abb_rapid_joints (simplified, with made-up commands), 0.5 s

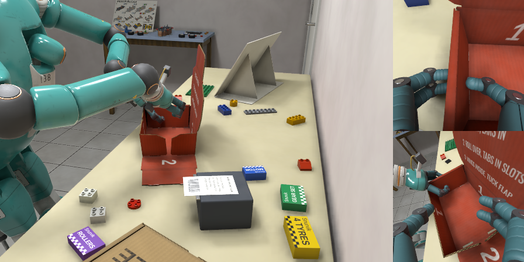R joints 52 59 -44 104 103 -46 64, 487 -82 143, 18 80 -57, 90 -37 -23, 71, tips 0 -50 145, 12 41 143, -12 37 139. L joints 65 44 -79 117 -163 83 4, 481 104 30, 67 2 -74, 1 -100 -2, 19, tips 0 19 128, 12 -17 130, -12 -17 130. Torso joints 472. Base. Camera 505 -1075 498, 7 91 -40, 100 -7 1
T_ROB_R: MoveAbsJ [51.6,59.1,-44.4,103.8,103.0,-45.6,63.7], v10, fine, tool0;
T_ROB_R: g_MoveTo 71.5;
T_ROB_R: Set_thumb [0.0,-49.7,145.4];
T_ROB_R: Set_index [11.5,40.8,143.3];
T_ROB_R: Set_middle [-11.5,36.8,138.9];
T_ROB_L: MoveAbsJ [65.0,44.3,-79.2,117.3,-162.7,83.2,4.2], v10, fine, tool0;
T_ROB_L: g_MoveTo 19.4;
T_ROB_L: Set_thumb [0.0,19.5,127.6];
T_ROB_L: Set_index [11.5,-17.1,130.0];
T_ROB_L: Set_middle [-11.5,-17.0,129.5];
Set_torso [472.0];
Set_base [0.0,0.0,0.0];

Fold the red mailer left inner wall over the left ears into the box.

T_ROB_R: MoveAbsJ [68.2,54.8,-57.0,106.9,78.2,-53.3,115.7], v150, fine, tool0;
T_ROB_R: g_MoveTo 44.3;
T_ROB_R: Set_thumb [0.0,-29.8,133.2];
T_ROB_R: Set_index [11.5,31.0,130.8];
T_ROB_R: Set_middle [-11.5,27.5,129.6];
T_ROB_L: MoveAbsJ [64.8,44.1,-79.7,116.6,-162.9,83.2,4.0], v20, fine, tool0;
T_ROB_L: g_MoveTo 5.0;
T_ROB_L: Set_thumb [0.0,6.7,121.7];
T_ROB_L: Set_index [11.5,-5.1,124.8];
T_ROB_L: Set_middle [-11.5,-6.0,124.6];
